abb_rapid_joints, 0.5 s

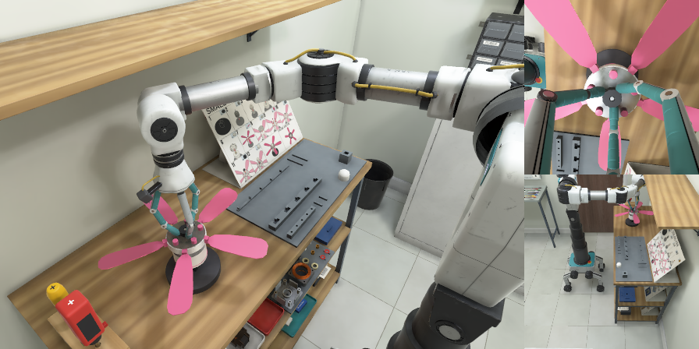R joints 87 0 -91 59 -92 88 -99, 560 154 963, -1 0 -100, 93 -36 -1, 24, tips 0 -18 199, 18 4 199, -15 13 199. Torso joints 408. Base. Camera 95 470 1544, 47 -63 -61, -80 -60 0
MoveAbsJ [87.4,-0.2,-91.1,59.4,-92.2,87.5,-99.2], vmax, fine, tool0;
g_MoveTo 24.4;
Set_thumb [0.0,-17.6,198.5];
Set_index [17.8,4.0,198.8];
Set_middle [-15.0,13.2,199.2];
Set_torso [407.9];
Set_base [0.0,0.0,0.0];

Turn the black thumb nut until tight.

MoveAbsJ [87.4,0.0,-91.0,59.8,-92.4,87.6,-73.6], vmax, fine, tool0;
g_MoveTo 8.7;
Set_thumb [0.0,-7.6,195.5];
Set_index [-4.1,8.4,192.9];
Set_middle [-4.9,-5.8,193.1];
